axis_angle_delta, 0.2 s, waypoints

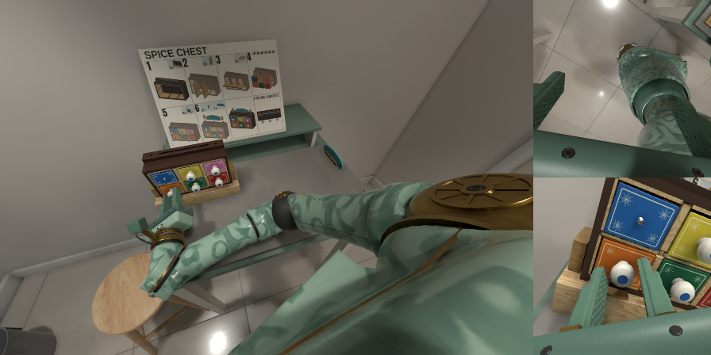R 548 -12 897, 94 -33 -4, -26 -80 54, 32. L 307 274 1086, 0 0 -100, 0 -100 0, 110. Base. Head -37 49. Camera 156 -47 1303, 53 -40 -75, -61 -80 0

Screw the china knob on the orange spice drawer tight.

right position: 0.0 -0.1 0.0; rotation: -0.94 0.34 0.04 27.2
left position: 0.0 0.0 0.0; rotation: -0.02 -0.99 -0.14 0.3
base: 0.0 0.0 0.0
head: 0.1 0.0
